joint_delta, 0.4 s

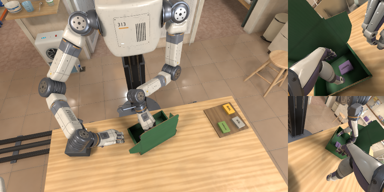R joints 37 41 -45 84 89 -84 -83, 483 -208 932, 0 0 -100, -32 95 0, 89, tips 15 -5 124, 21 99 125, 4 99 125, -12 99 122, -28 98 106. L joints 12 0 -51 100 -25 -93 65, 447 -21 902, 1 0 -100, -95 -32 -1, 80, tips 15 1 125, 21 -94 126, 4 -94 125, -13 -95 122, -27 -93 108. Torso joints 847. Base. Camera 804 -64 1762, -56 8 -82, 19 98 -4

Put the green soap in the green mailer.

R501499500498500499500501t500500500i500500500m500500500r500500500l500501499 L389621490704482453494501t500500500i500500500m500501500r500500500l499497498 B500500500
